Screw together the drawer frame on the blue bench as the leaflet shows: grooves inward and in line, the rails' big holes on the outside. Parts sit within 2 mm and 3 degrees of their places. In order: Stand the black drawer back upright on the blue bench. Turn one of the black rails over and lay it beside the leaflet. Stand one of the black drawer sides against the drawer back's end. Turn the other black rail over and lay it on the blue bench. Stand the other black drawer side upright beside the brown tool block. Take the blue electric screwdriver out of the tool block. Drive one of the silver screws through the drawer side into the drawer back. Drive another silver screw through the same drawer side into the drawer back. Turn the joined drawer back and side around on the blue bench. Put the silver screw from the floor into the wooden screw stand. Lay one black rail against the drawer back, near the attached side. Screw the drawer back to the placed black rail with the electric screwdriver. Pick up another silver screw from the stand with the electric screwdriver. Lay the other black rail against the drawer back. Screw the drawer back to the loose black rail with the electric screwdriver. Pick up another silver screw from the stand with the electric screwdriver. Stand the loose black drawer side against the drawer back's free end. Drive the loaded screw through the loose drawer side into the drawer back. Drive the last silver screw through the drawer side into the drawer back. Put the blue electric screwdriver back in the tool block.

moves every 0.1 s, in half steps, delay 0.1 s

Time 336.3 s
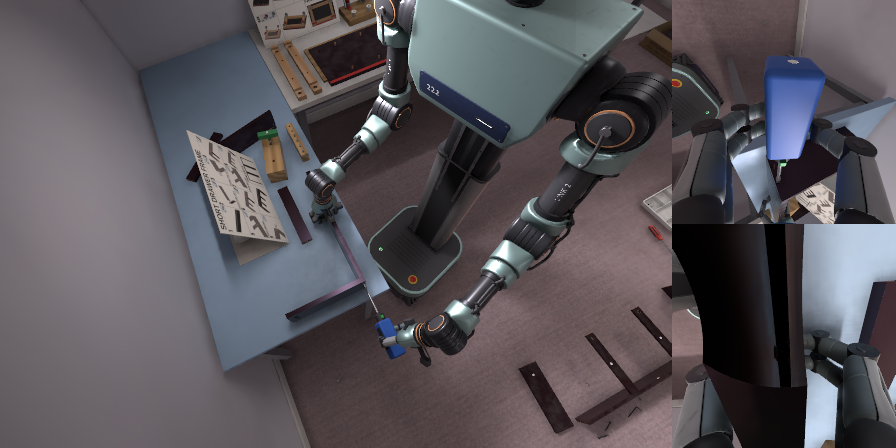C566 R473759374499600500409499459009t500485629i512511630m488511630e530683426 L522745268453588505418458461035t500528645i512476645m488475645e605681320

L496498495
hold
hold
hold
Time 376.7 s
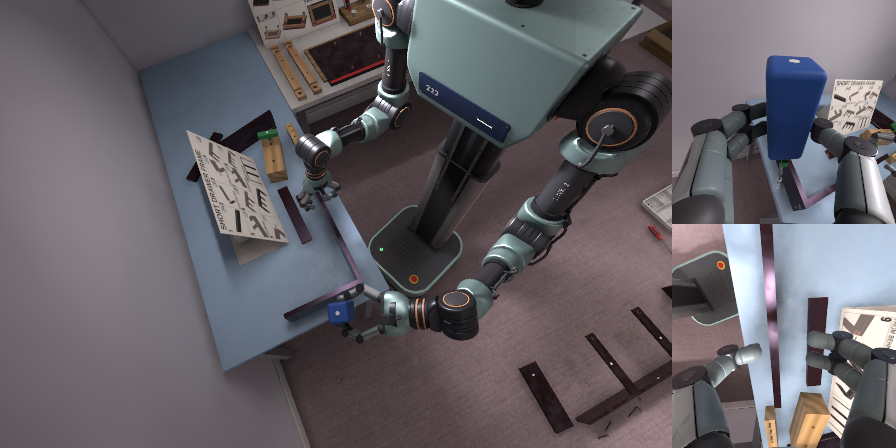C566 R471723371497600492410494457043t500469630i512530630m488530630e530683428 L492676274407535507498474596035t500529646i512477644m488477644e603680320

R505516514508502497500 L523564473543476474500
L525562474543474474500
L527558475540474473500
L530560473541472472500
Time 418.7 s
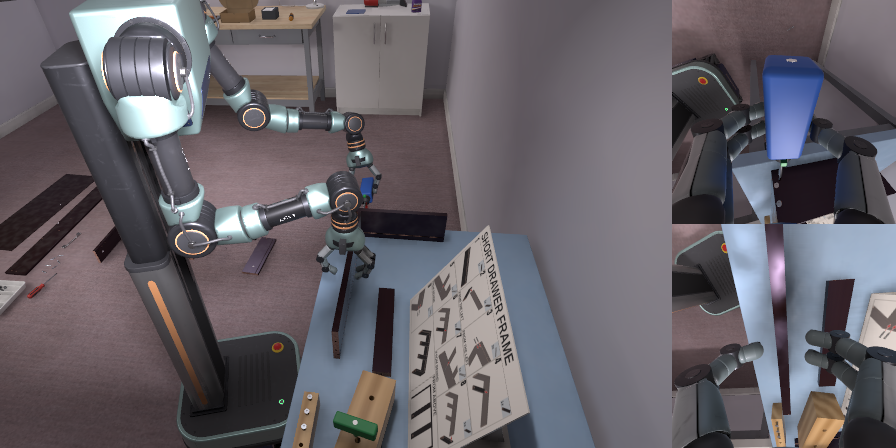C538 R499681432499600500599501484049t500467636i512533637m488533637e422632419 L518702552519594473596477487035t500528646i512476645m488476645e433625550

Rt500470503
Rt500483499i500513499m500513499
Ri500504499
hold
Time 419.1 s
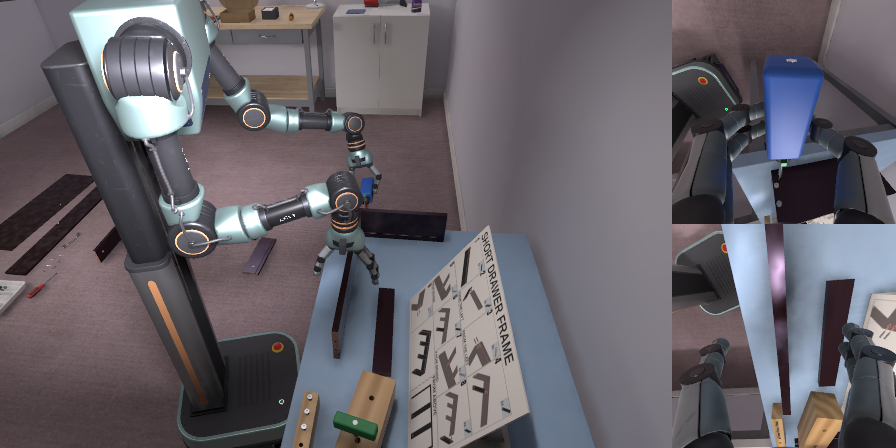C538 R499681432499600500599501484126t500426646i512573647m488573647e422632419 L518702552519594473596477487035t500528646i512476645m488476645e433625550

R494498498501502498500t500504500i500497500m500496500
R482492491501510498500t500512500i500488500m500488500
R466484483500522500500
R438470473500538500500t500510499i500490499m500489499
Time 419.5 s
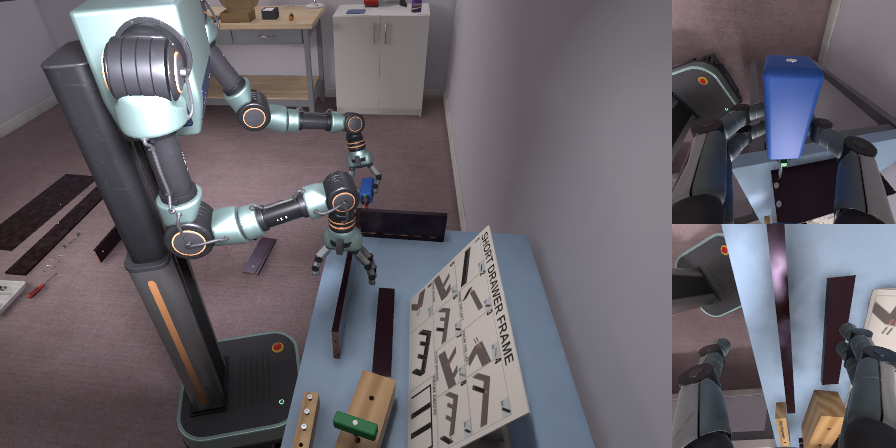C538 R498680431500600500598500480116t500433646i512566647m488565647e420632418 L518702552519594473596477487035t500528646i512476645m488476645e433625550

R414458466500550500500t500507499i500490499m500489499
R405452467501554498500t500506500i500489500m500489500
R407448470500552500500t500506500i500488500m500488500
R428458480500540500500t500506500i500488500m500487500
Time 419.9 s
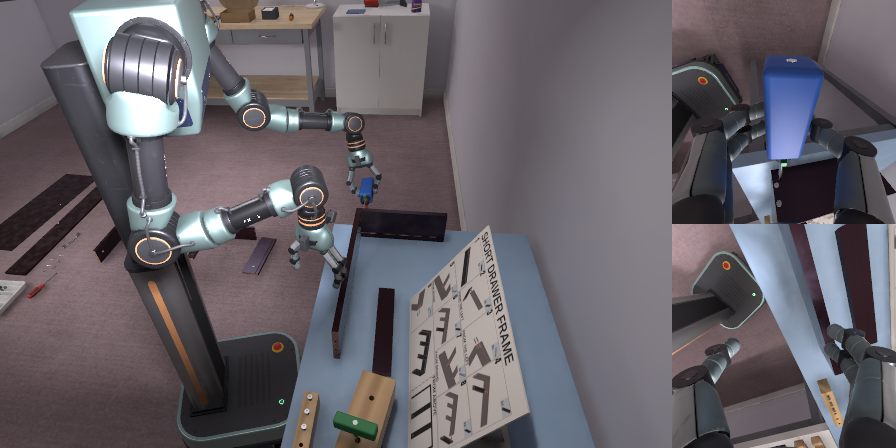C538 R481671424501600500585499447094t500442646i512553647m488553646e406630410 L518702552519594473596477487035t500528646i512476645m488476645e433625550

R453472489501526503500t500508500i500488500m500488500
R478486496501512503500t500508500i500488500m500488500
Rt500509500i500488500m500488500
Rt500509500i500488500m500488500
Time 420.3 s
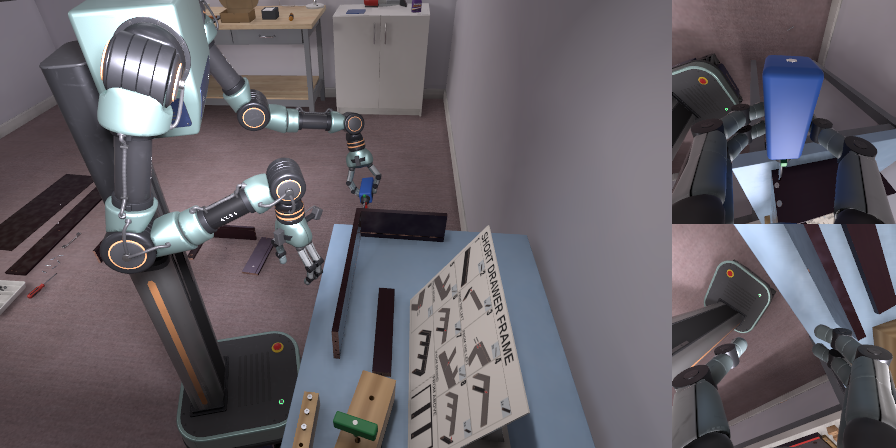C538 R472666422500600500575500434071t500450646i512539647m488538647e397627404 L518702552519594473596477487035t500528646i512476645m488476645e433625550

R496500499500500500500t500509500i500495500m500495500
R496498499t500509500i500495500m500495500
Rt500511500i500496500
Rt500508500i500499500m500499500
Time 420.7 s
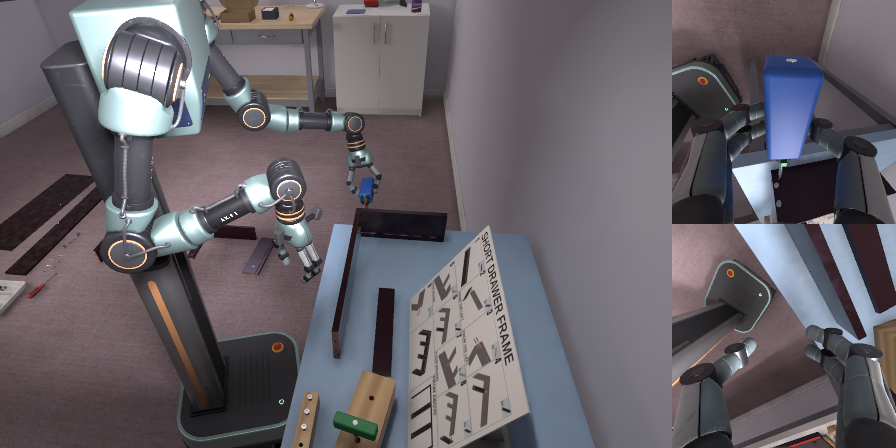C538 R472666422500600500575500434052t500461646i512531647m488530647e397627404 L518702552519594473596477487035t500528646i512476645m488476645e433625550

Rt500511498i500490498m500490498
Rt500504500i500499500m500499500
Rt500510498i500492499m500493499 B500500501
Rt500500501i500503501m500504501 B501499507
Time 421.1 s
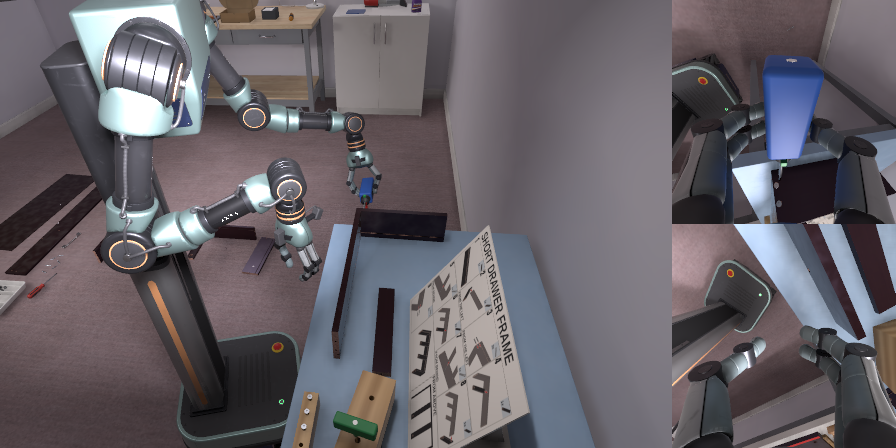C538 R472666422500600500575500434037t500471645i512526646m488525646e398627404 L518702552519594473596477487035t500528646i512476645m488476645e433625550

B503498519
Rt500497501 B506496535
B508494548
B510492560
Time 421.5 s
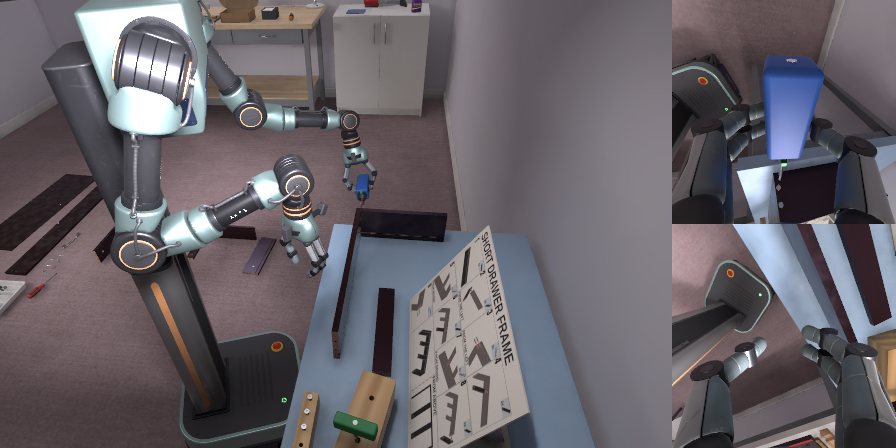C538 R477666427500600500580500440039t500471646i512527647m488528647e402627403 L514702559521594474597477494035t500528646i512476645m488476645e430625551

B512491568
B513491574
B514491578
B513491577
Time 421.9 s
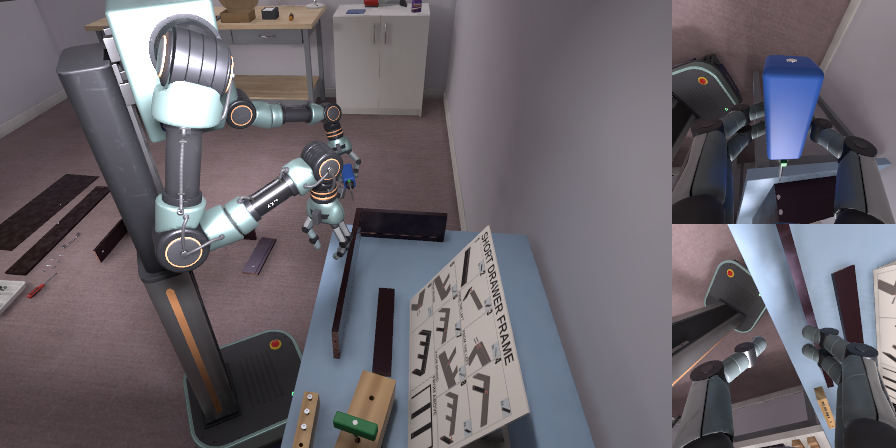C538 R491666442500600500590500457039t500471646i512528647m488528647e421627403 L501702579525594479597477513035t500528646i512476645m488476645e420625554

B513491576
B511492568
B510494559
B508495548
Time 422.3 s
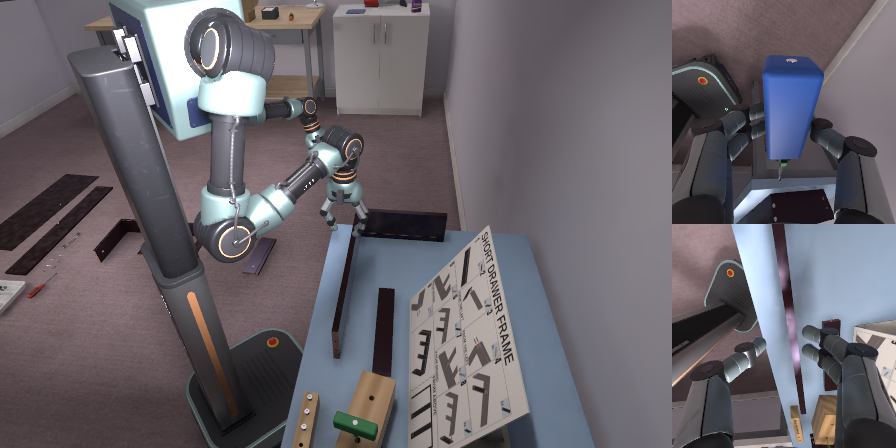C538 R501666460500600500597500477039t500471646i512528647m488528647e441627408 L482702596529594484592477533035t500528646i512476645m488476645e408625555

B506496536
B504497522
Li500533483m500534483
hold
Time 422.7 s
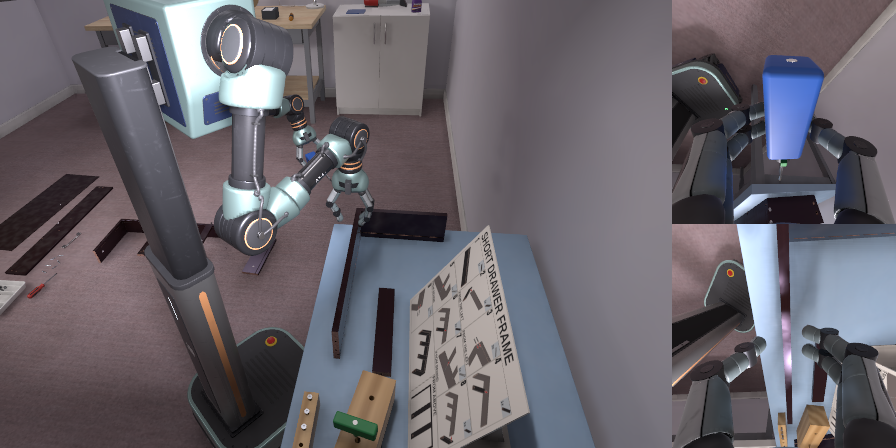C538 R504666469500600500599500486039t500471646i512528647m488528647e451627412 L472702603531594487588477541035t500528646i512476645m488476645e402625554

hold
hold
hold
hold
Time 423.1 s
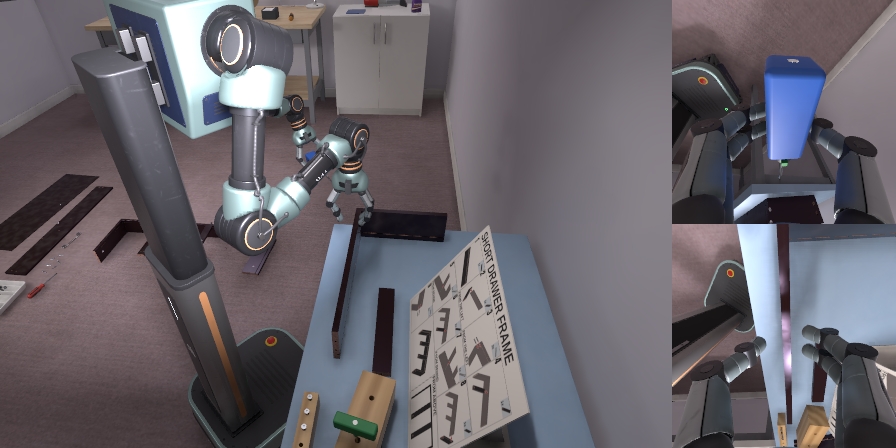C538 R504666469500600500599500486039t500471646i512528647m488528647e451627412 L472702602530594487588477541035t500529646i512477644m488477645e402625554

R500522494
R500546489500502500500
R499558485
R499552487
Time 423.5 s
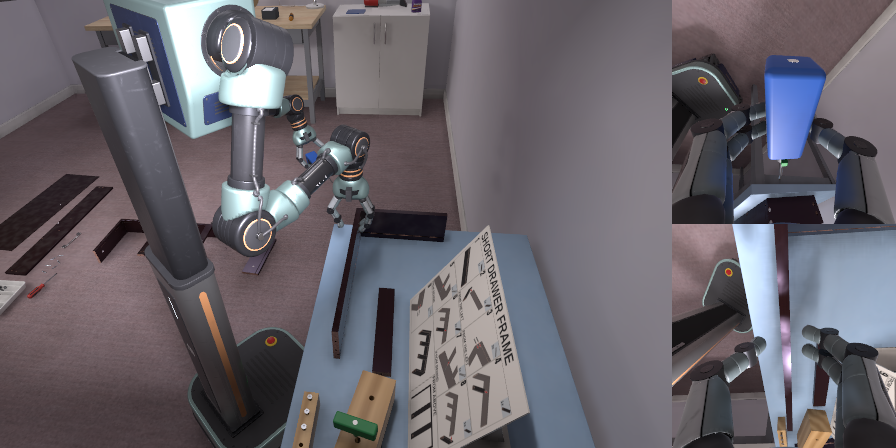C538 R504671468500600500599500485039t500471646i512528647m488528647e450626411 L472702603530594487588477541035t500529646i512477644m488477645e402625554

R497534490
hold
R500500500
hold
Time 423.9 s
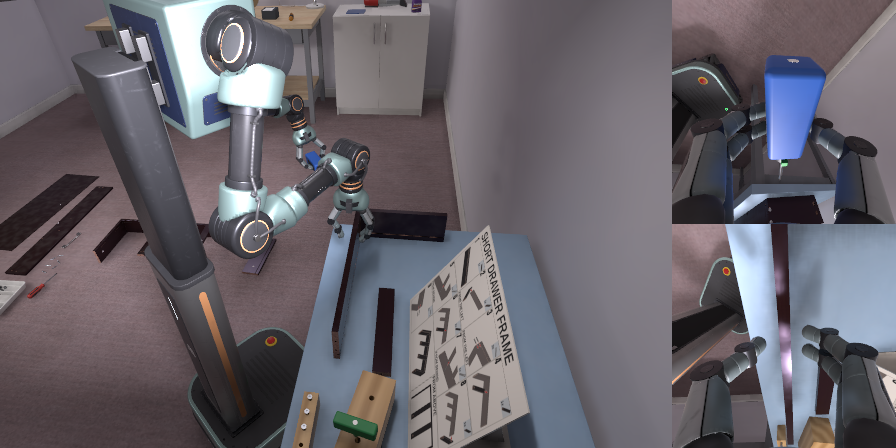C538 R504678466500600500599500485039t500471646i512528647m488528647e450625408 L472702602530594487588477541035t500529646i512477644m488477645e402625554

hold
hold
R499506497
R499516497
R498532499
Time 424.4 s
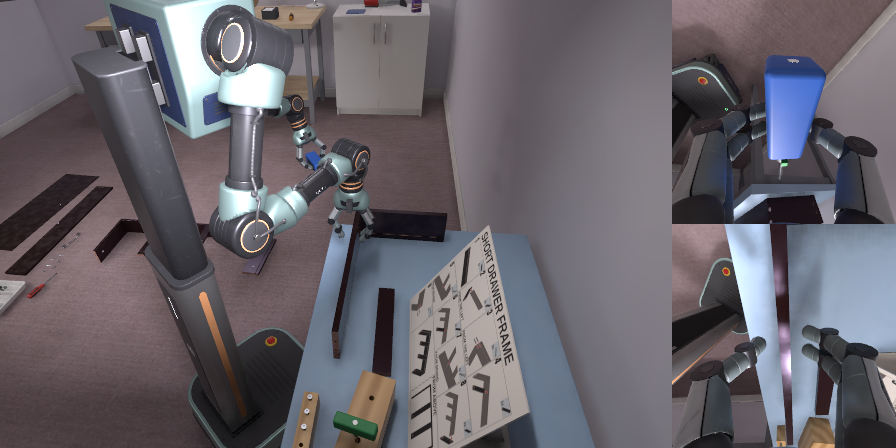C538 R504679466500600500599500485039t500471646i512528647m488528647e450625409 L472702603530594487588477541035t500529646i512477644m488477645e402625554

R498544499501502498500
R499548497
R499546497
R499536497
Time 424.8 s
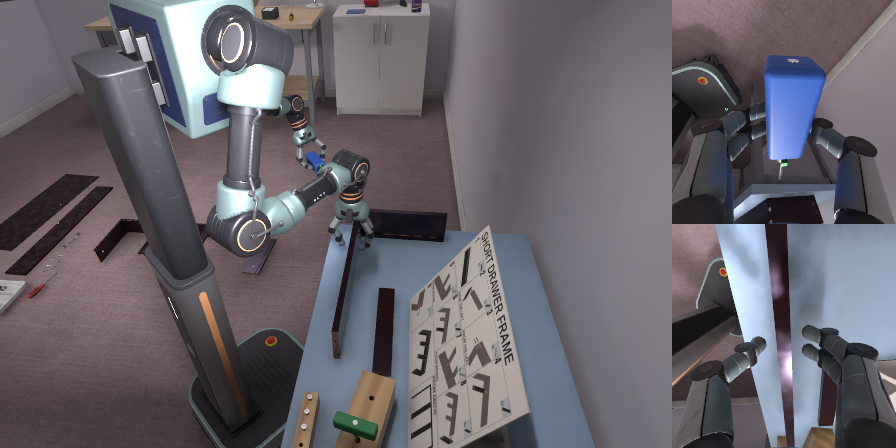C538 R504687466500600500599500484039t500471646i512528647m488528647e448625410 L472702603530594487588477541035t500529646i512477644m488477645e402625554

R501524498
R501512498
hold
R498498499
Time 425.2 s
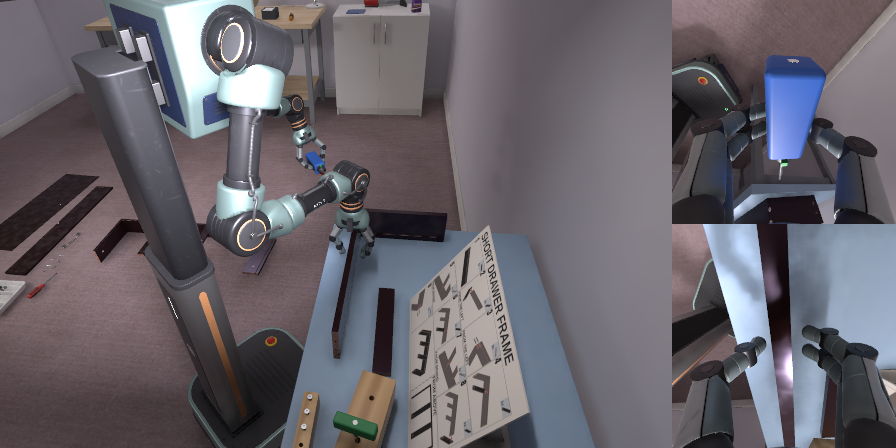C538 R504693466500600500599500484039t500471646i512528647m488528647e448626411 L472702603530594487588477541035t500529646i512477644m488477645e402625554

Rt500505500i500495500m500496500
Rm500495500
Rt500505500i500495500m500495500
Rt500505500i500494500m500495500
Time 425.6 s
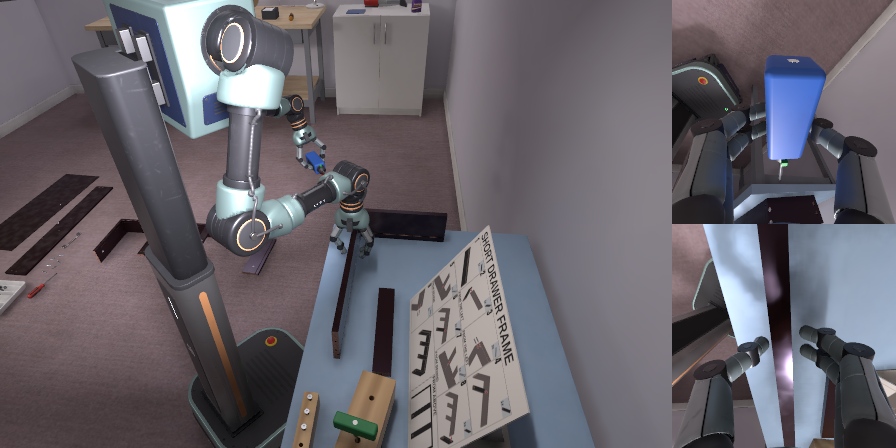C538 R504693466500600500599500484032t500475646i512524647m488525647e448626411 L472702603530594487588477541035t500529646i512477644m488477645e402625554

Rt500505500i500495500m500495500
Rt500505500i500494500m500495500
Rt500505500i500494500m500495500
Rt500505500i500494500m500495500
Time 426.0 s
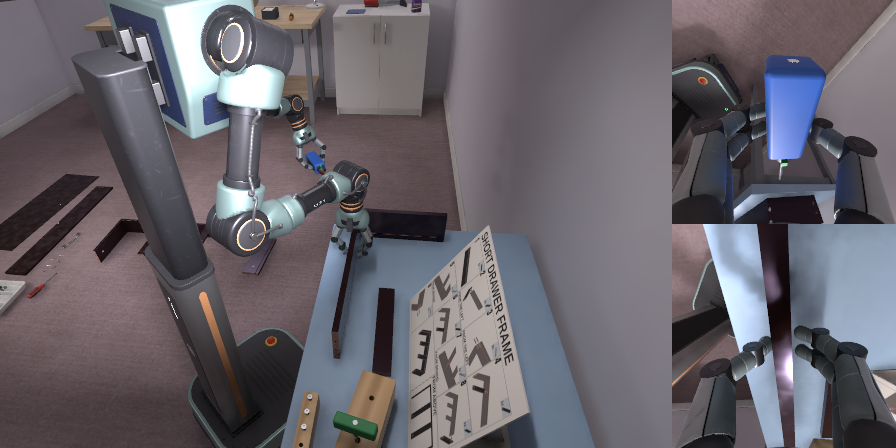C538 R504693466500600500599500484021t500481646i512518647m488519647e448626411 L472702603530594487588477541035t500529646i512477644m488477645e402625554

Rt500505500i500494500m500495500
Rt500505500i500494500m500495500
Rt500500499i500499500m500495500
Rt500500499m500498500
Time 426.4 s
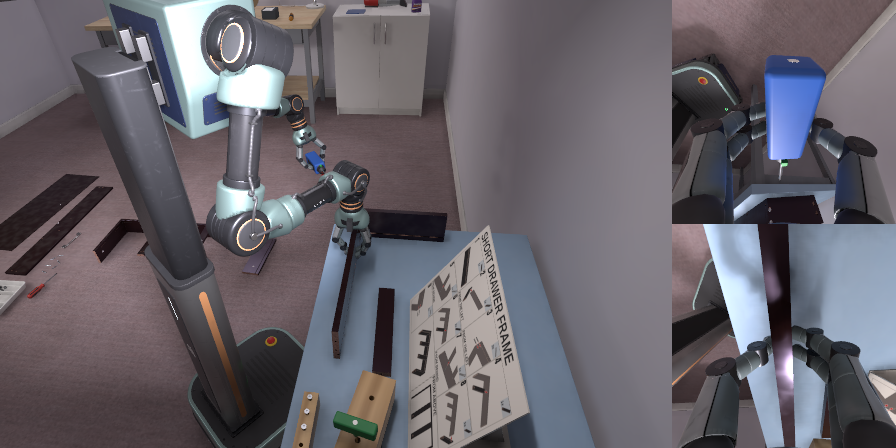C538 R504693466500600500599500484012t500485646i512514647m488515647e448626411 L472702603530594487588477541035t500529646i512477644m488477645e402625554

Rt500516493i500487494m500489495
Rt500531483i500475488m500478489
Rt500539474i500468482m500470483
hold
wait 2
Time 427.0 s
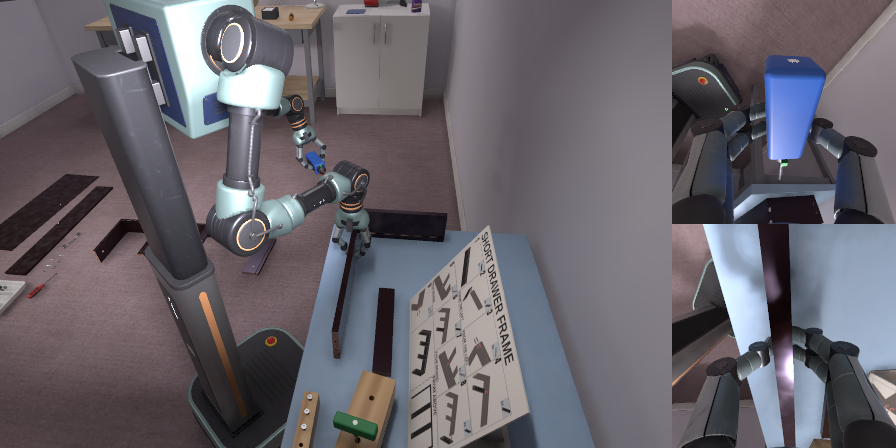C538 R504693466501600500599499484008t500487645i512512646m488512646e448626411 L472702603530594487588477541035t500529646i512477644m488477645e402625554

hold
R499496497
R499494497
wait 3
R504494501500504500500
R511492506499508502500
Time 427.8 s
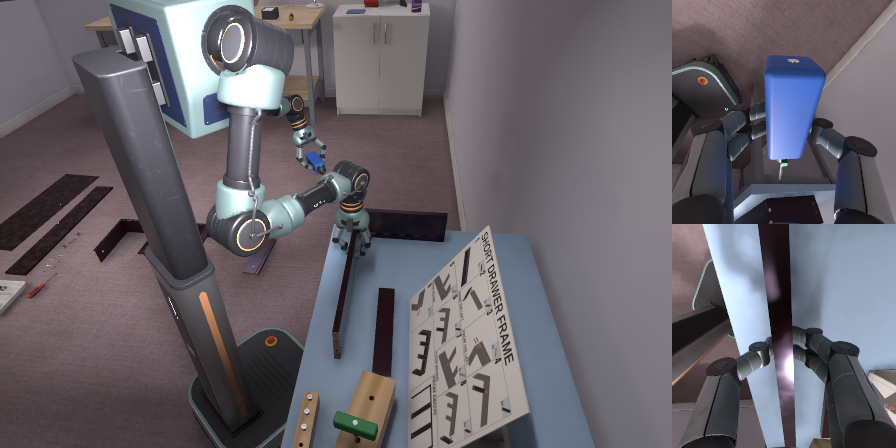C538 R504693466501600500599499484008t500487645i512512646m488512646e448626410 L472702603530594487588477541035t500529646i512477644m488477645e402625554

R525492513499516502500
R536492518499524502500
R545494523500530500500
R547494524500534500500
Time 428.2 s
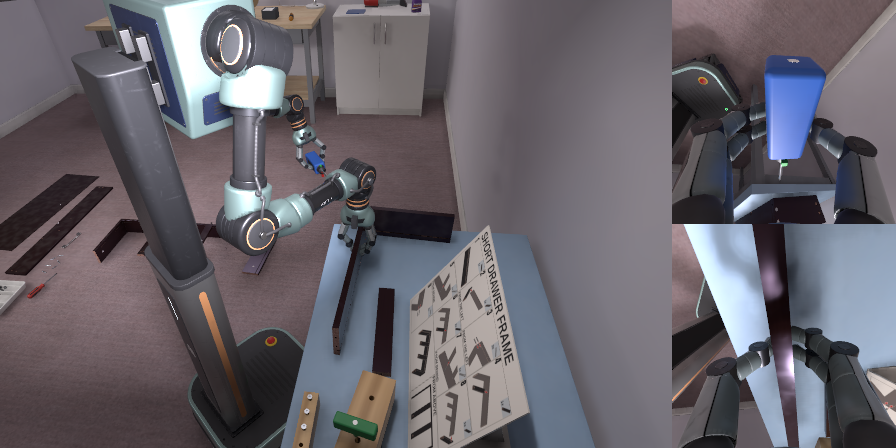C538 R509692469500600500596500474008t500487645i512512646m488513646e453628413 L472702603530594487588477541035t500529646i512477644m488477645e402625554

R549492524500534500500
R547492524500534500500
R547494524500534500500
R549494524500534500500
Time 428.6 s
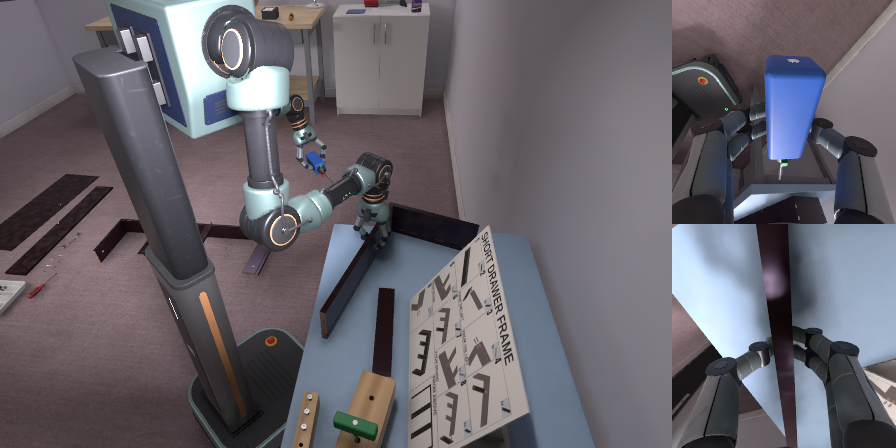C538 R519692474500600500587500451008t500487645i512512646m488513646e463630418 L472702603530594487588477541035t500529646i512477644m488477645e402625554

R549494524498534499500
R549494524499534497500
R549494524501534498500
R549494524500534500500
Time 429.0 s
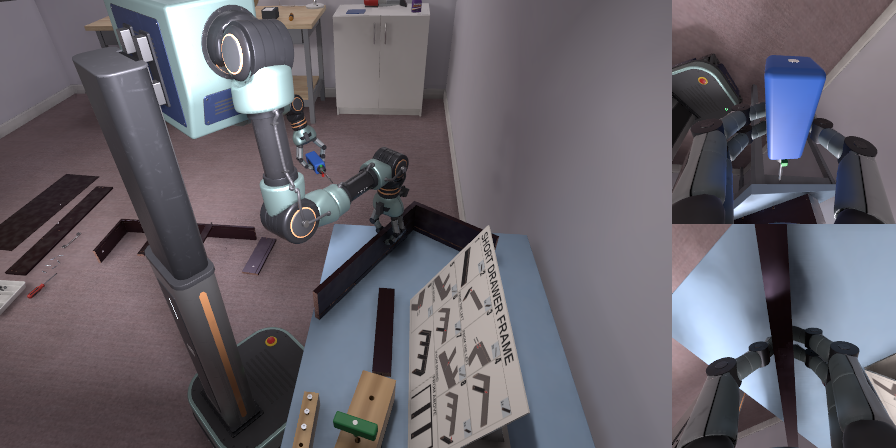C538 R530692480500600499573500431008t500487645i512512646m488513646e472631425 L472702603530594487588477541035t500529646i512477644m488477645e402625554

R547494524500534500500
R547494524500532500500
R547494524501532498500
R548494526501534498500
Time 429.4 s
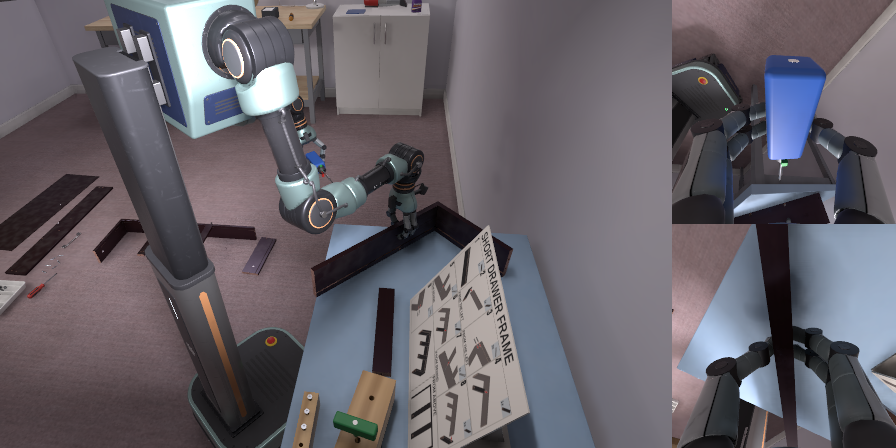C538 R540692485499600499554500416008t500487645i512512646m488513646e481630432 L472702603530594487588477541035t500529646i512477644m488477645e402625554

R547494524500534500500t500536476m500470483
R547494524500534500500
R549494524500534500500
R548492526500534500500
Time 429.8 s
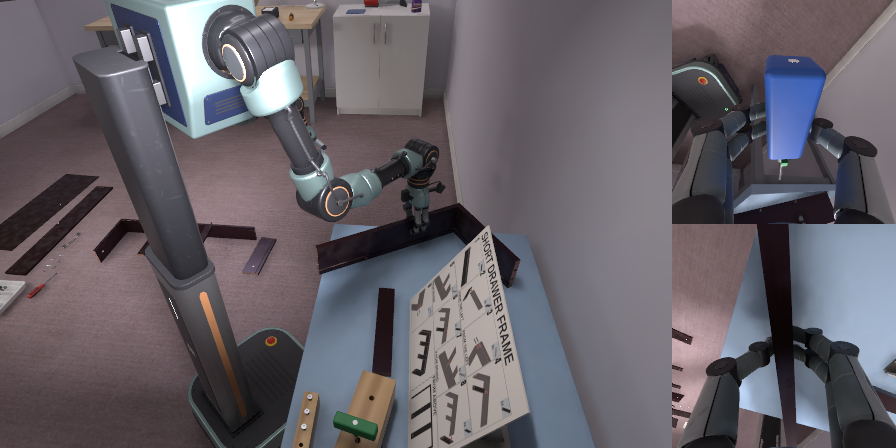C538 R551692490500600499532500405008t500487645i512512646m488513646e490628439 L472702603530594487588477541035t500529646i512477644m488477645e402625554

R549492524501534498500
R549494524501534498500
R547494524500534500500
R547492524500534500500
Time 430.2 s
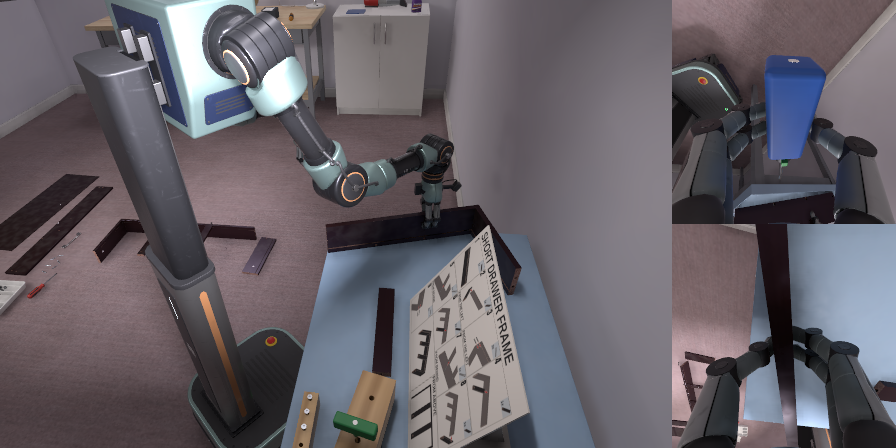C538 R561693495500600499508499400008t500487645i512512646m488512646e498624447 L473702603530594487588477541035t500529646i512477644m488477645e402625554

R537494520500530500500
R527498514501524498500
R514498507501516498500
R506496502501510498500
